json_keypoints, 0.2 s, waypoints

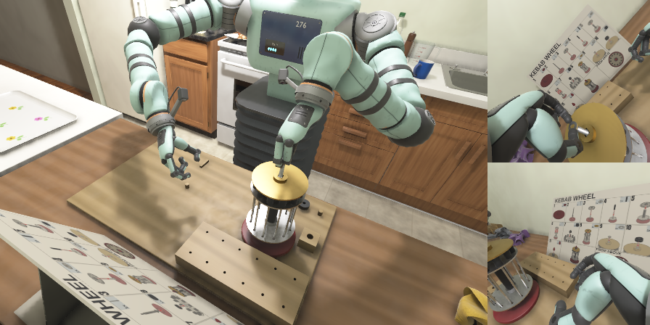R 555 -5 150, -26 74 -62, 96 24 -11, 26, tips 13 13 91, 14 66 92, 5 37 62. L 527 187 236, 0 0 -100, -100 0 0, 5, tips 14 -26 91, 16 -49 92, 5 -37 55. Base. Camera 914 287 541, -71 -34 -62, -48 87 7
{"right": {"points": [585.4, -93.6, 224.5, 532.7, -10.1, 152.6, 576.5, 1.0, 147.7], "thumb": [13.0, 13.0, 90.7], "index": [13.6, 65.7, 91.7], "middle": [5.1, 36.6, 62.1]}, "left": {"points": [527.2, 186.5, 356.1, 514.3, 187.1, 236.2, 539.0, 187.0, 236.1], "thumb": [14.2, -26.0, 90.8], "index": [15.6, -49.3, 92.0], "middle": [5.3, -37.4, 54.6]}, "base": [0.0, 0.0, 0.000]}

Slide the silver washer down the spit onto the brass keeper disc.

{"right": {"points": [585.6, -94.0, 224.5, 533.0, -10.5, 152.7, 576.6, 0.5, 147.8], "thumb": [13.2, 12.5, 90.7], "index": [13.6, 65.6, 91.7], "middle": [5.1, 36.7, 61.6]}, "left": {"points": [527.8, 185.3, 354.4, 517.5, 186.2, 234.5, 537.5, 186.1, 234.4], "thumb": [14.3, -31.1, 88.7], "index": [16.3, -44.6, 89.7], "middle": [5.3, -37.4, 54.8]}, "base": [0.0, -0.1, 0.000]}
